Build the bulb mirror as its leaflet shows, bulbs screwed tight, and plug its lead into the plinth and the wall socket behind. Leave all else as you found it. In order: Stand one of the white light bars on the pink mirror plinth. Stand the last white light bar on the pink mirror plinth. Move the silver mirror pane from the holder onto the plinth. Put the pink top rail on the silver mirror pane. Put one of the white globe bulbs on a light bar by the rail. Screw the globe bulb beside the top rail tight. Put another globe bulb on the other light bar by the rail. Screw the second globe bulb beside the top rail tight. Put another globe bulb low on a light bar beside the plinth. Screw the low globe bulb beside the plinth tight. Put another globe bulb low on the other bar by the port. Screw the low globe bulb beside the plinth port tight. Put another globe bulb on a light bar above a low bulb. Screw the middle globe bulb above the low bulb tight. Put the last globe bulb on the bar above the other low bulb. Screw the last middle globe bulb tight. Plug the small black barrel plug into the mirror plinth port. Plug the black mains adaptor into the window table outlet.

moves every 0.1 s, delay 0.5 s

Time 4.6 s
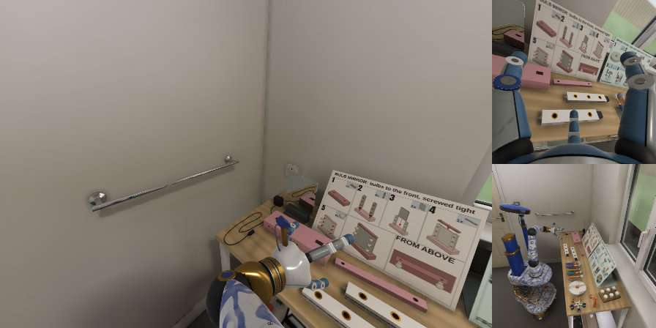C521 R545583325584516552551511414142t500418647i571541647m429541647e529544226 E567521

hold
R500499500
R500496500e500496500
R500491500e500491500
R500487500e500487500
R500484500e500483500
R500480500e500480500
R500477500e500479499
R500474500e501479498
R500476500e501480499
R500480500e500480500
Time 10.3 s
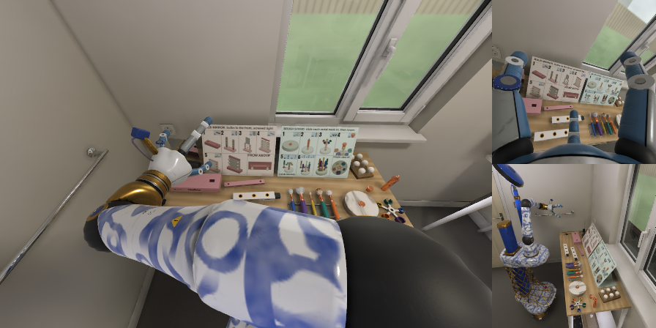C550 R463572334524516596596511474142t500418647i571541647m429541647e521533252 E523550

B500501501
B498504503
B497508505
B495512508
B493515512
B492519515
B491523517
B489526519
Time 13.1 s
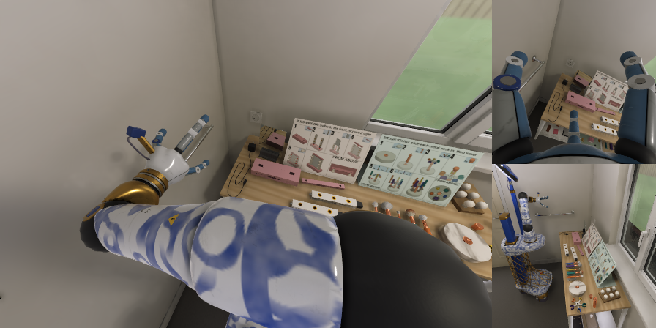C550 R462572334523516596596511475142t500418647i571541647m429541647e521533252 E522550

hold
hold
hold
hold
hold
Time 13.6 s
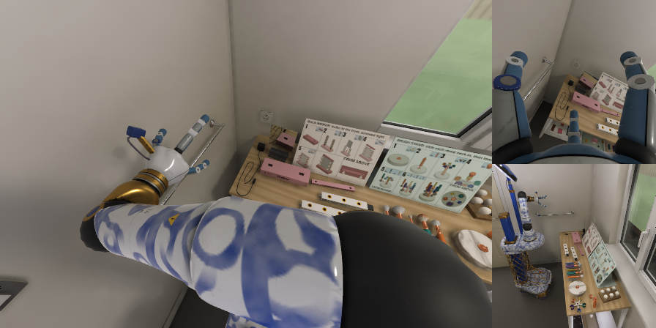C550 R462572334523516596596511475142t500418647i571541647m429541647e521533252 E522550

hold
R505503500499502507500t500504500i497498500m503498500
R510507501498503515500t500509500i492495500m508495500
R515510501497505521500t500512500i490494500m510494500
R519513502496507525500t500510500i491495500m509495500
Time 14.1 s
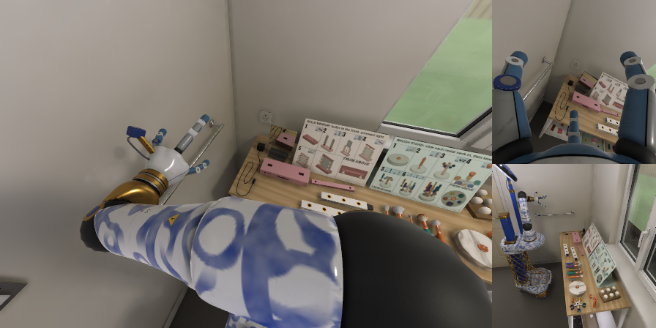C550 R462572334523516596596511475142t500418647i571541647m429541647e520533252 E522550

R523517502495508529500t500507500i491495500m509495500
R526519502495510531500t500505500i491495500m509495500
R529520502494513531500t500505500i491495500m509495500
R529522503493514531500t500506500i491495500m509495500
R532523503493516532500t500507500i491495500m509495500
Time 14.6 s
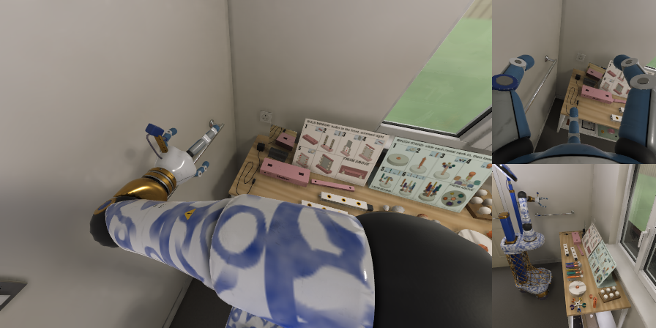C550 R467576334524525594589533469126t500429647i561535647m439535647e524532252 E522550

R534524503493517530500t500508500i497498500m503498500
R534525503493518529500t500508500i496498500m504498500
R534525503493519528500t500505500i500500499m500500499
R536527504492521527500t500506500i486492498m514492498
R537528504492522526500t500498500i499499500m501499500
